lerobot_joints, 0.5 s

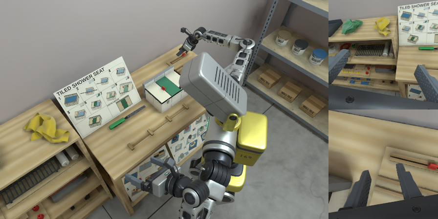R joints 80 106 -87 88 -78 50 -15, 372 -634 146, 56 -6 -83, -11 -99 0, 43. L joints 27 67 52 142 -81 99 6, 297 304 430, 89 -28 -37, -42 -81 -41, 110. Torso joints 445. Base. Camera 143 596 1196, 15 -57 -80, -96 -26 0
{"right_j1.pos": 79.7, "right_j2.pos": 105.6, "right_j3.pos": -86.7, "right_j4.pos": 87.6, "right_j5.pos": -78.2, "right_j6.pos": 50.4, "right_j7.pos": -15.3, "right_grip.pos": 39, "left_j1.pos": 26.6, "left_j2.pos": 67.4, "left_j3.pos": 51.8, "left_j4.pos": 142.3, "left_j5.pos": -80.6, "left_j6.pos": 98.8, "left_j7.pos": 5.9, "left_grip.pos": 100, "t1.pos": 445.2, "forward.pos": 0.0, "left.pos": 0.0, "turn_left.pos": 0.0}

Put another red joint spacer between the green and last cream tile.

{"right_j1.pos": 74.7, "right_j2.pos": 98.5, "right_j3.pos": -88.9, "right_j4.pos": 69.5, "right_j5.pos": -80.6, "right_j6.pos": 43.7, "right_j7.pos": -4.3, "right_grip.pos": 39, "left_j1.pos": 26.6, "left_j2.pos": 67.5, "left_j3.pos": 51.7, "left_j4.pos": 142.3, "left_j5.pos": -80.7, "left_j6.pos": 98.7, "left_j7.pos": 5.9, "left_grip.pos": 100, "t1.pos": 445.2, "forward.pos": 0.0, "left.pos": 0.0, "turn_left.pos": 0.0}
